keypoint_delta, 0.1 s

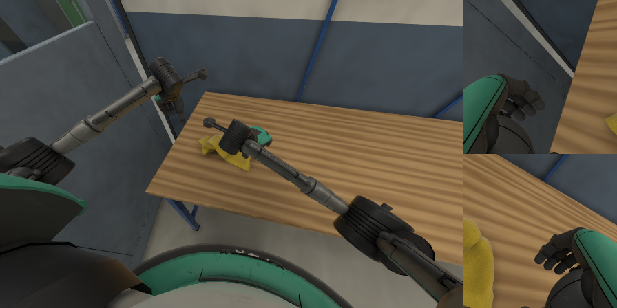R 70 431 355, 8 99 11, 58 -14 80, 56, tips 15 11 124, 21 82 125, 4 82 125, -12 83 122, -28 84 109. L -201 375 471, 0 100 0, 55 0 -84, 55, tips 15 -12 124, 21 -82 126, 4 -82 125, -12 -83 122, -28 -85 109. Base. Head 12 50. Camera 585, -1 79 61, 100 1 0

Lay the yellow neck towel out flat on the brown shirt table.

R497505502511498513491502486t500508500i500493500m500494500r500492500l500495500 L504504493490502514508497502t500496500i500504500m500504500r500504500l500504500 B500500500
